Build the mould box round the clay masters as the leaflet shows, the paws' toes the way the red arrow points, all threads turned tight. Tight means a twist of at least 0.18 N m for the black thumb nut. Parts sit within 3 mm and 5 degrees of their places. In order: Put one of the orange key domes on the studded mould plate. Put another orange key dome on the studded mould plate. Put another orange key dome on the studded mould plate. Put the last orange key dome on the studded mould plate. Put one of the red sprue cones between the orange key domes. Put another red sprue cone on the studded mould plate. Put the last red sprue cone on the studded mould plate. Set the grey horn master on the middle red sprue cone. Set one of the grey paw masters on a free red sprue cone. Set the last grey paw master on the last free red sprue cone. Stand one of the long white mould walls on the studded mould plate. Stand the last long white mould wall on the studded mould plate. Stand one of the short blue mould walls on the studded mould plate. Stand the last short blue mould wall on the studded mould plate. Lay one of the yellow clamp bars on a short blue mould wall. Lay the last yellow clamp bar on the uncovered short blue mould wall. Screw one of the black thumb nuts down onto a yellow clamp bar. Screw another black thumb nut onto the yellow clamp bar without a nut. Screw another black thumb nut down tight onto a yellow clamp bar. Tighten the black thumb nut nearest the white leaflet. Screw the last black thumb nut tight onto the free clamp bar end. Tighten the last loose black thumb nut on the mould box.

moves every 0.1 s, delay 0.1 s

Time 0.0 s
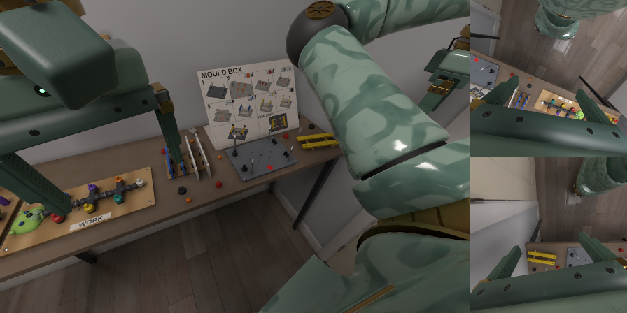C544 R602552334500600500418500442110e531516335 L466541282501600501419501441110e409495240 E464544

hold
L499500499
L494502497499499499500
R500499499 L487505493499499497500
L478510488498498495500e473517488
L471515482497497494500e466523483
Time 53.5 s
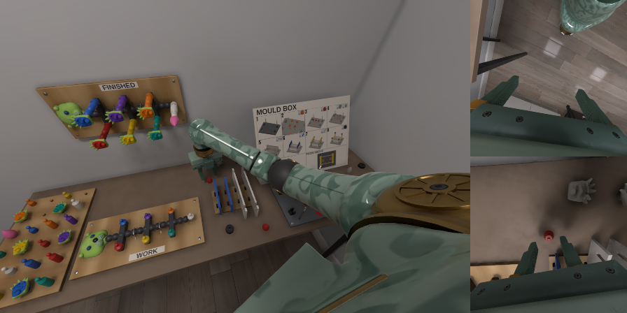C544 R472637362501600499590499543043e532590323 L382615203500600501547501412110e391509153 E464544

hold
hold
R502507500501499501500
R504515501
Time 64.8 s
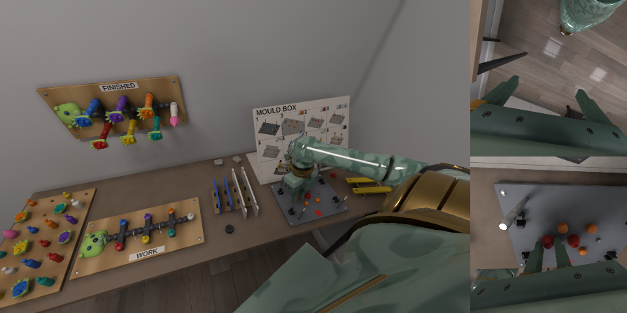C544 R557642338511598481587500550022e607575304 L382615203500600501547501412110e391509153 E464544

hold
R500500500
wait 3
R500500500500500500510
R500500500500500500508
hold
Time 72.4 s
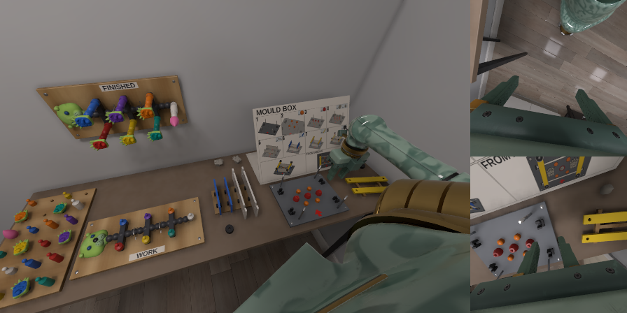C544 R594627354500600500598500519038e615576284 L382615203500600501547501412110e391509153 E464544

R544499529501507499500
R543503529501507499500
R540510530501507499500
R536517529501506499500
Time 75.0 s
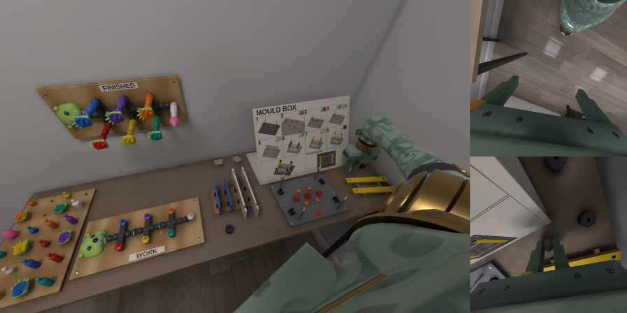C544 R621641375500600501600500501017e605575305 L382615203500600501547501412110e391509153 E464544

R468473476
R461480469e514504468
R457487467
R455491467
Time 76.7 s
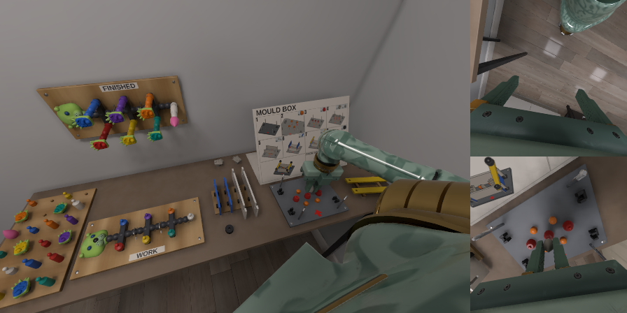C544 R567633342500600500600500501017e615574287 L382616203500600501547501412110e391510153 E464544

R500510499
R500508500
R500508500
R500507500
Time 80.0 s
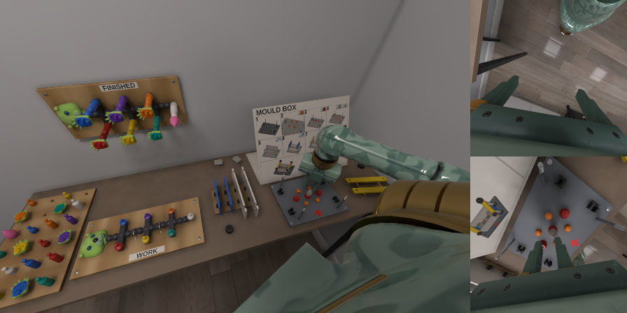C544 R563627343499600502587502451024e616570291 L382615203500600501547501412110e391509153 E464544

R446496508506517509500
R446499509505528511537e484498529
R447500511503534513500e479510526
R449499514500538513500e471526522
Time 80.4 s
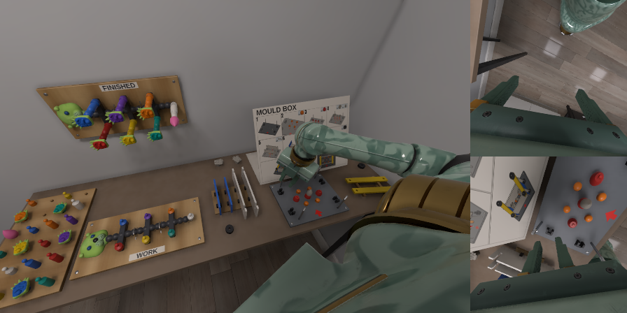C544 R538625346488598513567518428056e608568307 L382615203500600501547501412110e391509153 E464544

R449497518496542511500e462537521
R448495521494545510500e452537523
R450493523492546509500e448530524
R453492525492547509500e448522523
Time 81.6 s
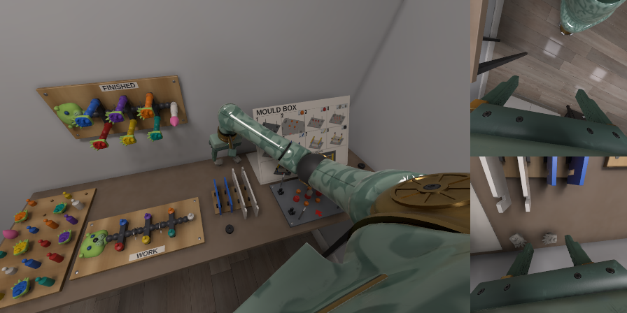C544 R484629381483597517407489466061e547588326 L382615203500600501547501412110e391509153 E464544

R496516510499511503500
hold
R502502500501501500500
hold
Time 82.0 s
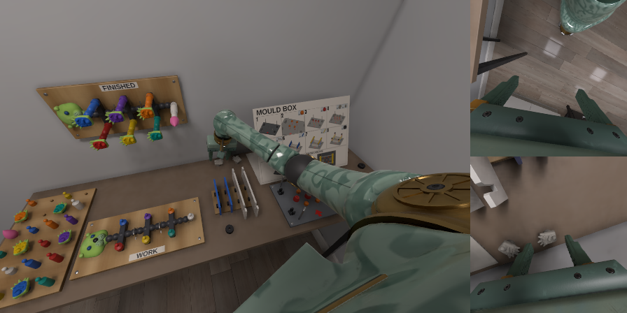C544 R481634385482597517403486479061e544589326 L382615203500600501547501412110e391509153 E464544

hold
hold
hold
R500508502500501500500
R500516505500502501500
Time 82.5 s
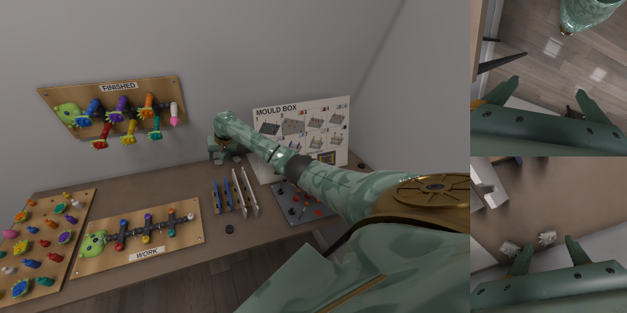C544 R482635385483597518403486480061e544589326 L382615203500600501547501412110e391509153 E464544

R498518505
R498516503
R499509501
R500503500
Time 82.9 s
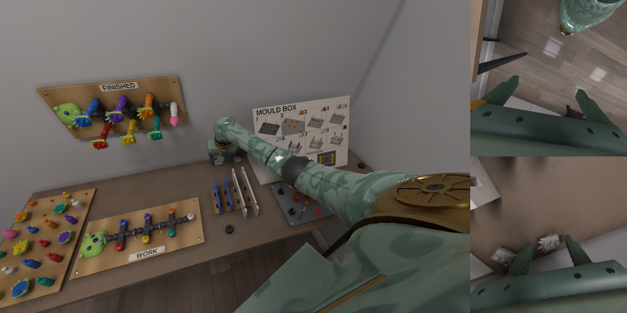C544 R481642387482597518403486481061e542590325 L382615203500600501547501412110e391509153 E464544

hold
R500499500500500500473
R500499500
hold
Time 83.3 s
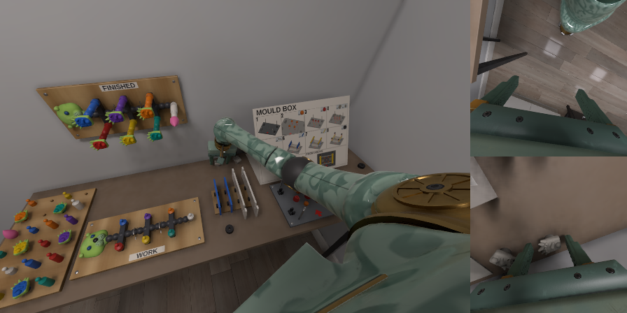C544 R481643387482597518403486481050e541590325 L382615203500600501547501412110e391509153 E464544

hold
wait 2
R503487497500498499500
R507473492501495499500
R514464486502491498500
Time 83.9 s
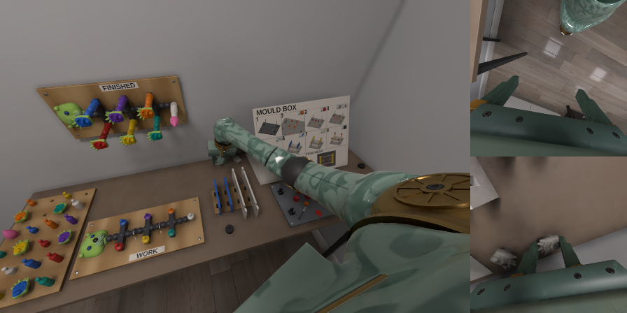C544 R481641386483597518403486480040e542590325 L382615203500600501547501412110e391509153 E464544

R520460479502486497500
R524461473500483497500
R528465469499482497500
R532471466499480497500
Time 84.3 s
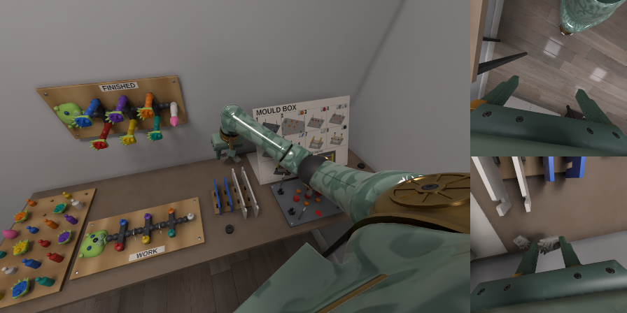C544 R490623376482597517409491459040e559588326 L382615203500600501547501412110e391509153 E464544

R535476465498479496500
R540481468497478496500
R545485472497477497500
R549489476498477498500e549481486
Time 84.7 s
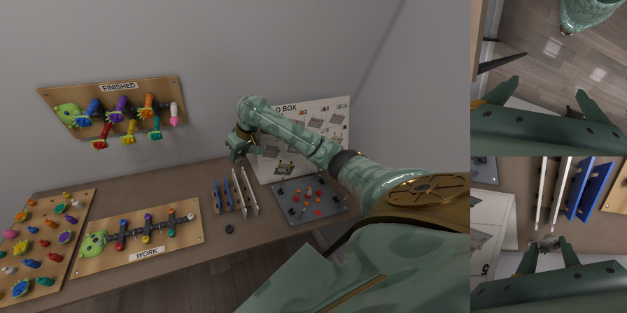C544 R504614364483598511423494436040e574583325 L382615203500600501547501412110e391509153 E464544

R551493479498477498500e548481481
R553497483497476498500e546479478
R554499487497476499500e542479475
R554501490498476500500e536486472
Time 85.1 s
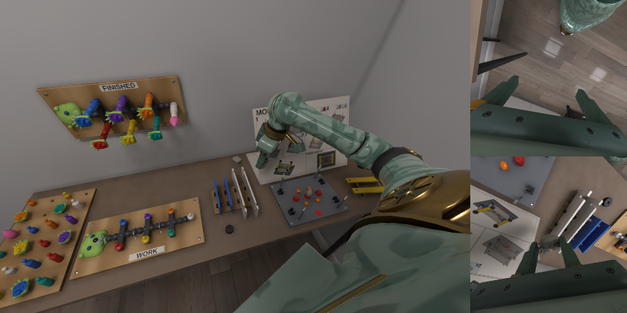C544 R525611355483598502450493414040e595574317 L382615203500600501547501412110e391509153 E464544

R555503492498477500500e527498469
R555506493498478500500e519507469
R555509494498478500500e513513469
R554513493498479500500e508516471
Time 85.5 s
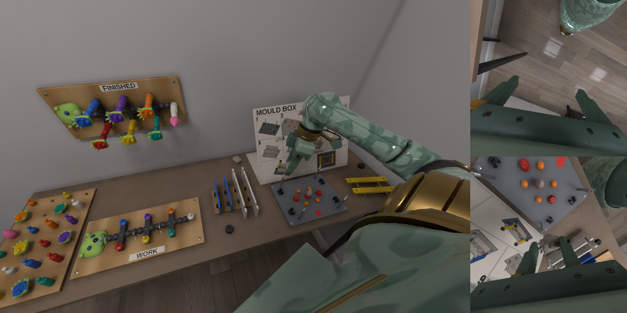C544 R548612351482598493482490402040e607573304 L382615203500600501547501412110e391509153 E464544

R552517493498480501500
R548525493498482501500
R542530493499484501500
R529531493499487501500e495517484
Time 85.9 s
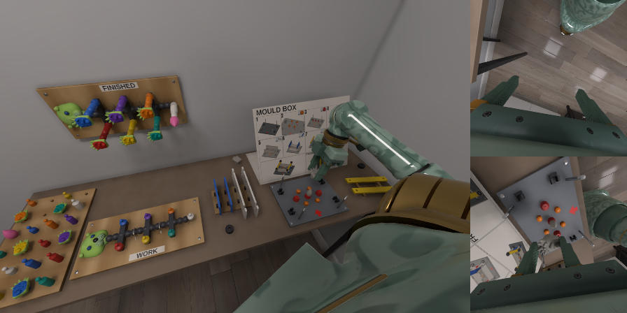C544 R572621348483597484515487402040e608583289 L382615203500600501547501412110e391509153 E464544

R517527494499491501500e495512490
R508516497499495500500
R502505499500498500500
hold
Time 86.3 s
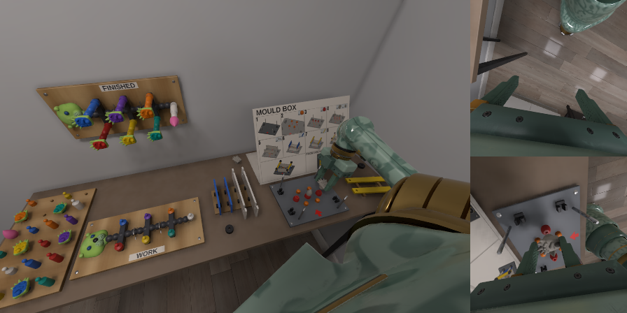C544 R578630346484597481527486405040e607587287 L382615203500600501547501412110e391509153 E464544

hold
R500504500500499500500
R499509500500498501500
R499510500500498501500
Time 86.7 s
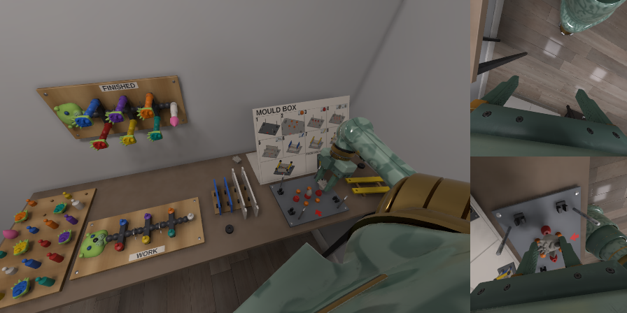C544 R578632346484597481528486405040e606588287 L382615203500600501547501412110e391509153 E464544

R499509499
R500508499
R500506500
R500504500
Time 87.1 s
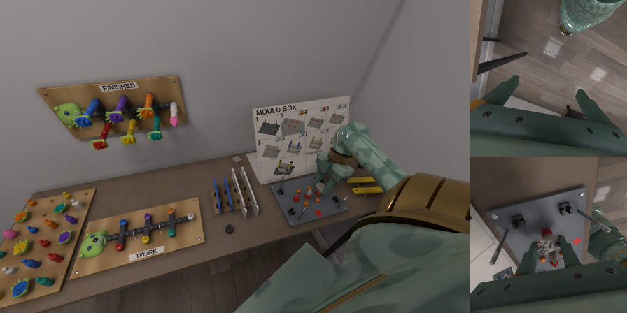C544 R578636346483597480529486405040e604591286 L382615203500600501547501412110e391509153 E464544

hold
hold
R500500500
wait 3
R500500500500500500510
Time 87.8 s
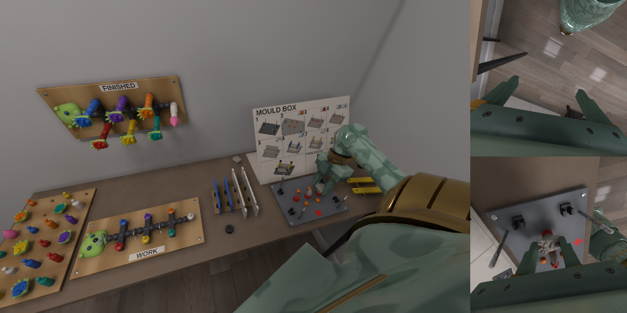C544 R578636346483597480529486405040e604591286 L382615203500600501547501412110e391509153 E464544

hold
R500499500
R500490500
R499478500
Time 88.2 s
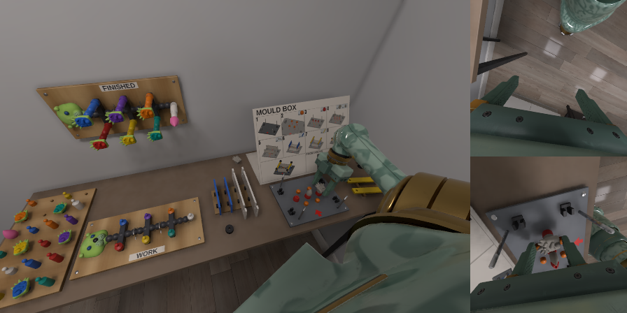C544 R578636346483597480529486405050e604591286 L382615203500600501547501412110e391509153 E464544

R493469501501498501500
R484467503501495501500
R470470506501492502500e504480522
R457475508501489503500e496485529
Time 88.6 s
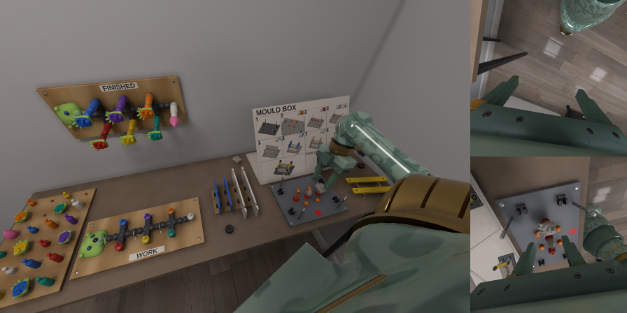C544 R573623347484597481534488407050e609580293 L382615203500600501547501412110e391509153 E464544

R449481510502488503500e489488534
R446487510502487503511e484491536
R445491510502486504500e478496535
R444493511503486504500e471502534
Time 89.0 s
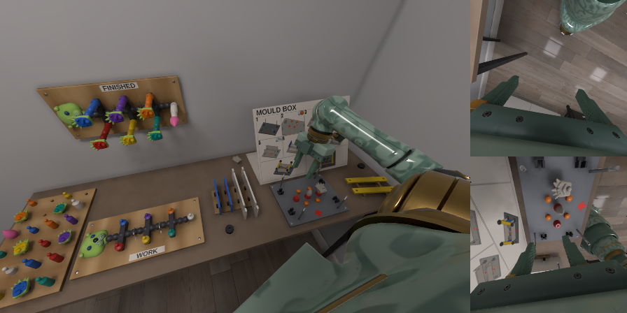C544 R554616350484597480549490413061e606576304 L382615203500600501547501412110e391509153 E464544

R444495512503487504500e464508532
R444497512503488503500e457513529
R445499514505489498500e451512529
R446501516509491491500e446508529
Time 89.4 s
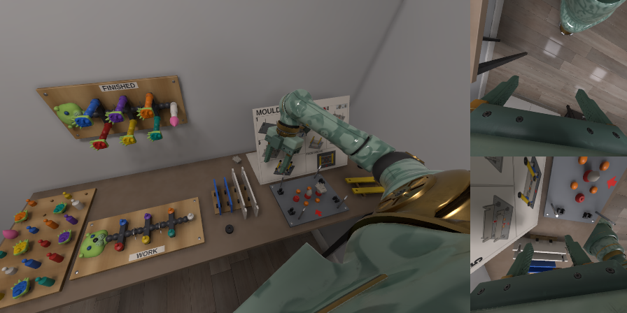C544 R527614356485597481567496426061e585579321 L382616203499600501547501412110e391510153 E464544

R448505519513494486500e442502528
R451508523515497482500e440493526
R459515530517499480500e439492520
R468522537518499479500e436501510
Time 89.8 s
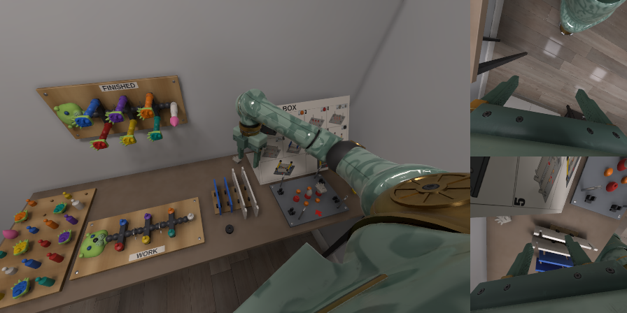C544 R509616363505600495571493430061e566579330 L382615203499600501547501412110e391509153 E464544

R476528541517499479500
R483530542516499480500
R490527536513498484500
R495521529510498489500
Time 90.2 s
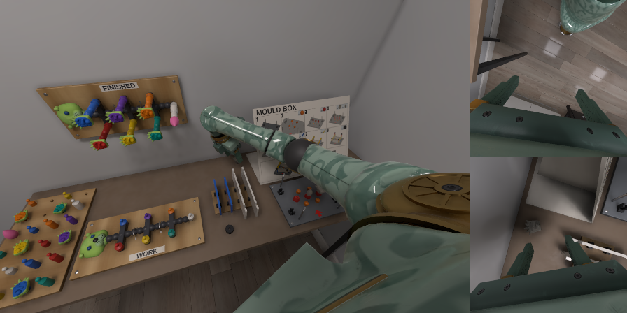C544 R498629382538590519568486428061e535580331 L382615203500600501547501412110e391509153 E464544

R498512518506499494500
R499504507503499498500
hold
hold
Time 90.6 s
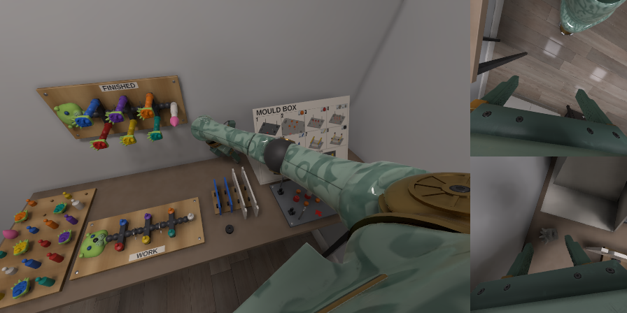C544 R497634388545586525567485427061e529578330 L382615203500600501547501412110e391509153 E464544

R504505502
R508510505
R509513505
R508513505
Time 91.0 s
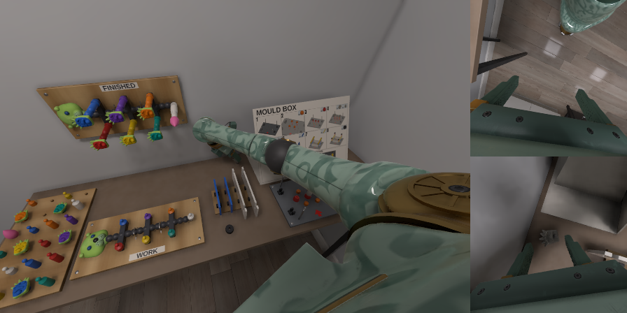C544 R499636389545586525567486428061e530579330 L382616203500600501547501412110e391509153 E464544

R507512504
R506510503
R504506502
hold
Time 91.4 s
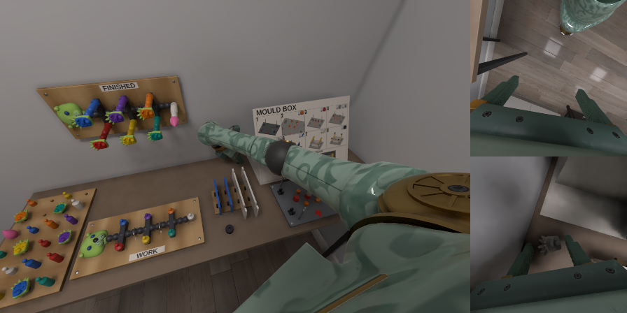C544 R502641391545586525567486428061e530579330 L382616203500600501547501412110e391509153 E464544

hold
R500499499501500500474
hold
hold
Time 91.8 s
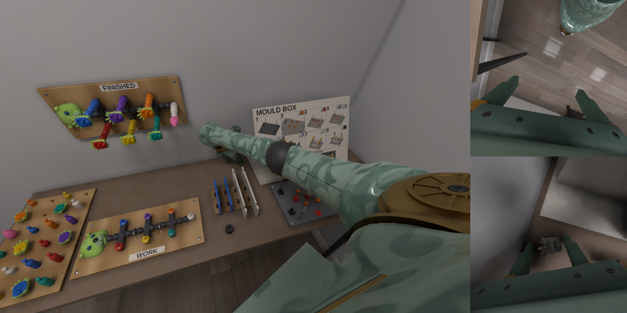C544 R502642391545586526568486428040e530580330 L382616203500600501547501412110e391509153 E464544

hold
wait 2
R499489494
R499478486
R507469476499501500500
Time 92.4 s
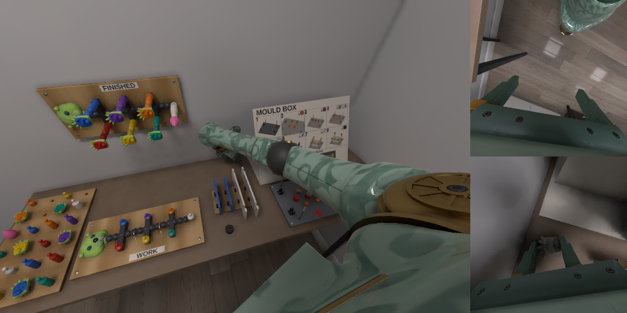C544 R502639390545585526568487428040e534581330 L382616203500600501547501412110e391509153 E464544

R515464469
R520465468500501500500e540498504
R521468469500502500500e541477514
R523471465501505501500e543458520
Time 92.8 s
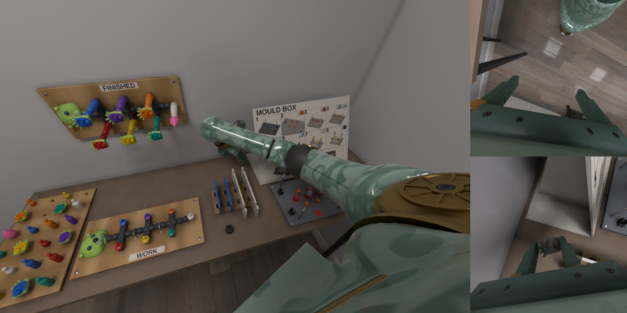C544 R507626379544586527568488427040e547582331 L382616203500600501547501412110e391509153 E464544

R528475460502508501500e543450518
R534482455502510502500e540452511
R536488454502511502500e537459504
R537495454500513501500e533472498
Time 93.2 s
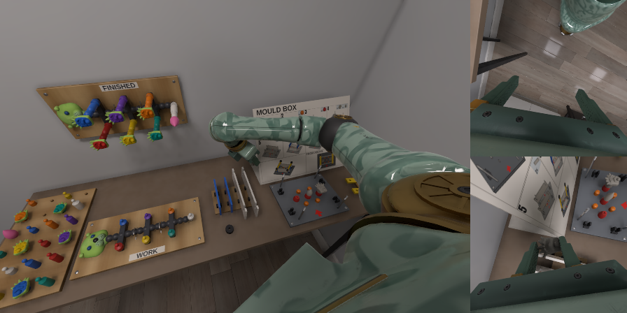C544 R518616362544586527562494421040e565564337 L382615203500600501547501412110e391509153 E464544

R539502455497514500500e530482494
R542509461496514499500e533492489
R546516468495514499500
R547524480495514499500
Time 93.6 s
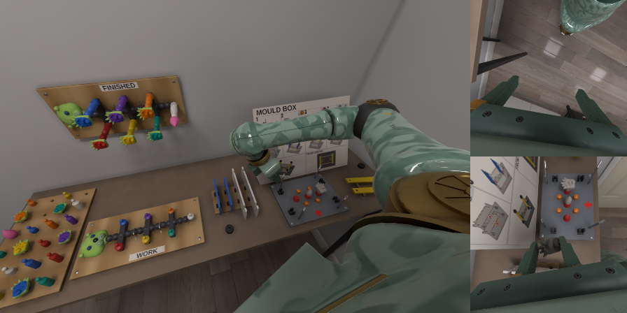C544 R537617342548586516544493410040e584555333 L382615203500600501547501412110e391509153 E464544

R545528492496512499500
R537526501497509499500
R527520505498506499500
R514510504500503499500
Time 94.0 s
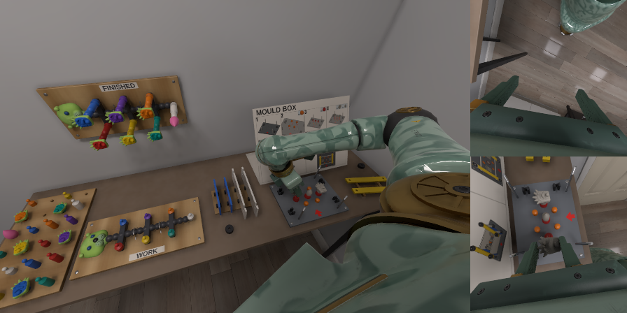C544 R554628339551586503528486405040e594556326 L382615203500600501547501412110e391509153 E464544

R504503501
hold
hold
R501504500499499500500
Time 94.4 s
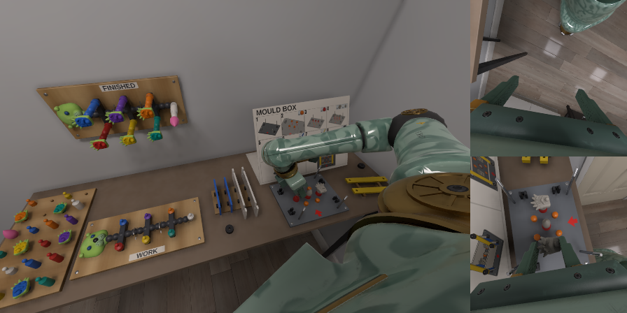C544 R557630340551586502527487405040e594556326 L382615203500600501547501412110e391509153 E464544

R502508500499498500500
R501509499
R500508499
R500507500
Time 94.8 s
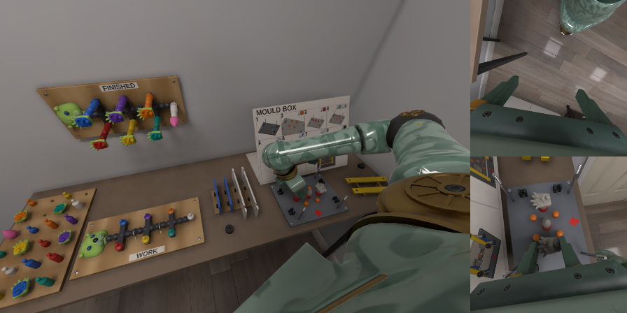C544 R557633340552586503528486405040e593557326 L382615203500600501547501412110e391509153 E464544

R500506500
R500504500
hold
hold
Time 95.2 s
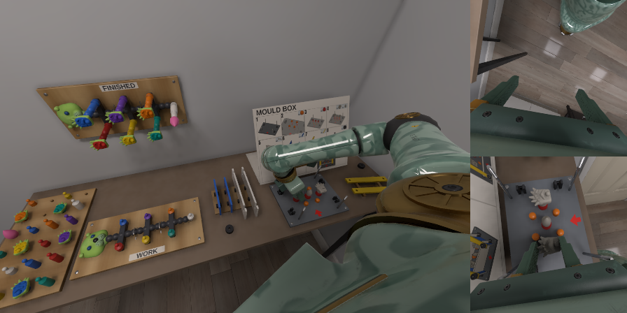C544 R557635340552586502528486405040e593558326 L382615203500600501547501412110e391509153 E464544

hold
R500500500
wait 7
R500500500500500500510
hold
hold
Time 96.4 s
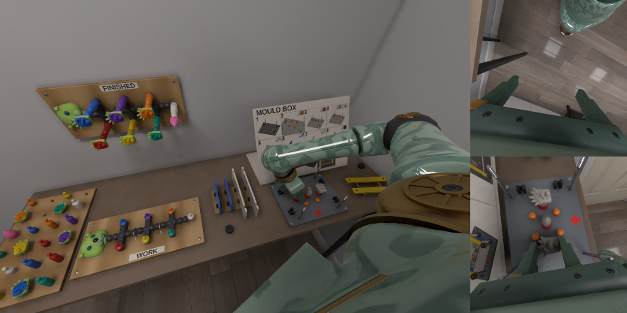C544 R557635340552586502528486405050e593558326 L382615203500600501547501412110e391509153 E464544

hold
R500496500
R500486500
R498475499501502501500
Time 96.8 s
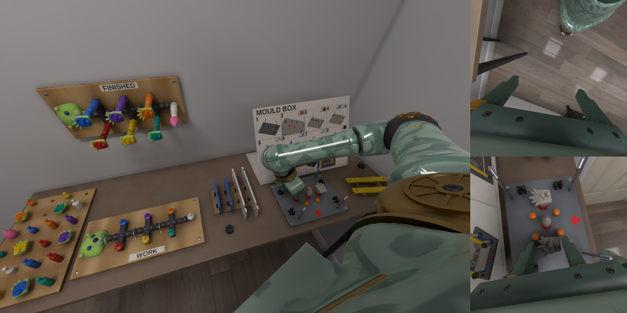C544 R557634340551586502528486405050e593558326 L382615203500600501547501412110e391509153 E464544

R490470497505509504500
R479470495510518507500
R464475495514529511500
R454481496515537513474
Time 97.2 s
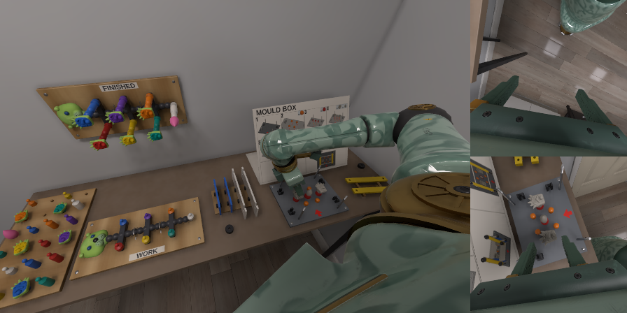C544 R550622339545589503510498401050e595553326 L382615203500600501547501412110e391509153 E464544

R450488498514541514500
R449494500513543515500
R449498501511544516500
R449501502509544516500
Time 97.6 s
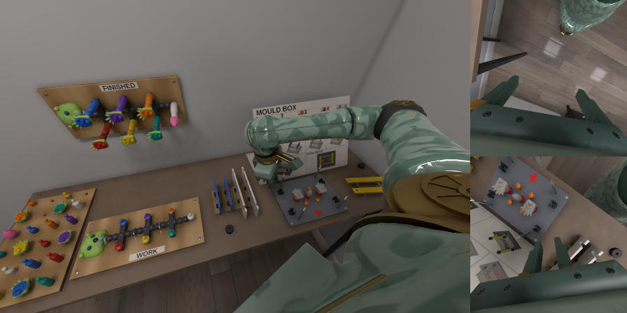C544 R526617338523597501442514420024e585554332 L382615203500600501547501412110e391509153 E464544

R448508504506544515500
R451516504504541514500
R463522503502532511500
R477522502500522508500
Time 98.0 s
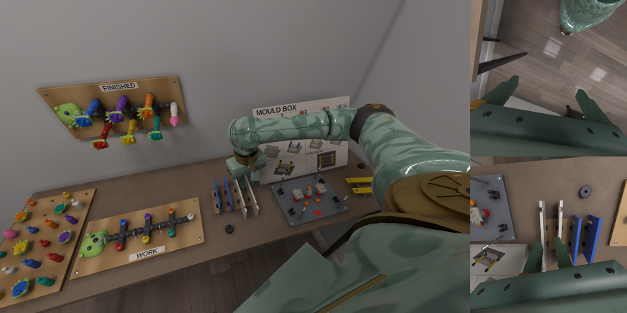C544 R507622340505600500408505462024e577558335 L382616203500600501547501412110e391509153 E464544

R489513501500511505500
hold
hold
hold
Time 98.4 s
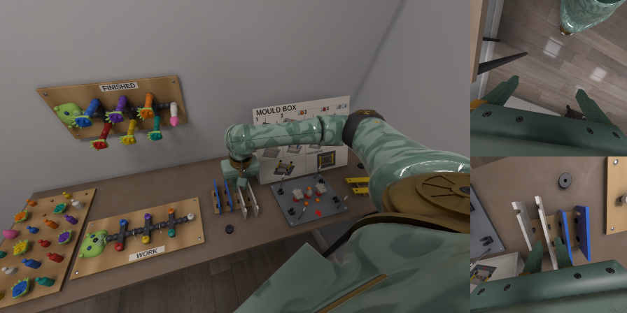C544 R503627340500600500403500476024e574561335 L382615203500600501547501412110e391509153 E464544

hold
R501509501500501500500
R501516501
R501518501
R500515500
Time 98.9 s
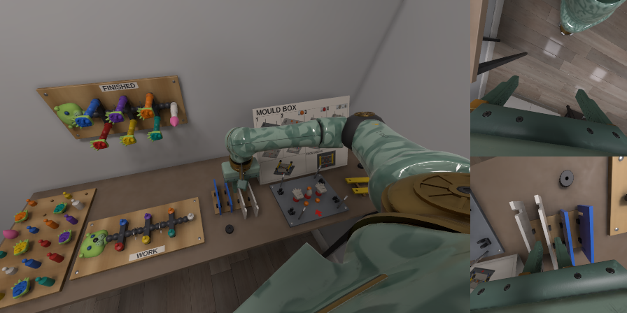C544 R503630340500600500403500477024e574563335 L382615203500600501547501412110e391509153 E464544

R500509500
hold
hold
R500499499500500500476
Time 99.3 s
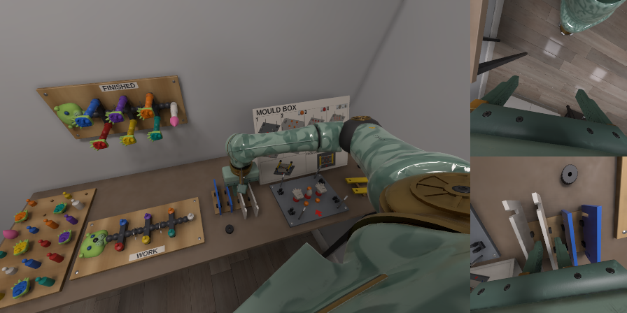C544 R503635341500600500403500477024e574565334 L382615203500600501547501412110e391509153 E464544

hold
hold
R500500500
hold
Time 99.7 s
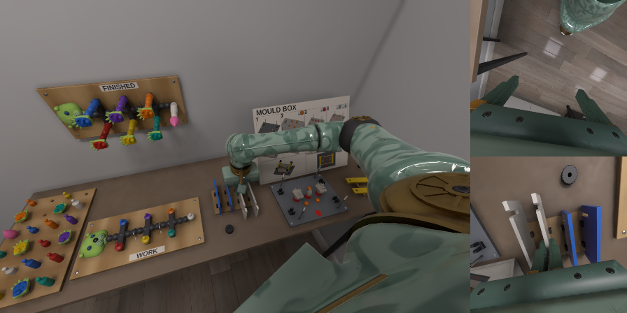C544 R503634341500600500403500477005e574565334 L382615203500600501547501412110e391509153 E464544

hold
R500486500
R502471500500501500500
R509458499500508500500
R517453496500516499500
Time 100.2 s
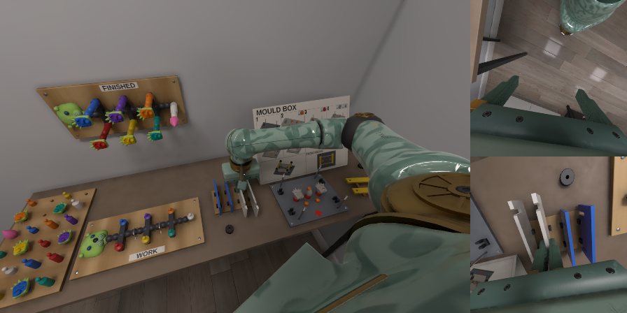C544 R504626340500600500402500479005e576560335 L382615203500600501547501412110e391509153 E464544

R529456494500524499500
R540463494499532500500
R548474498499537500500
R553484503499539499500
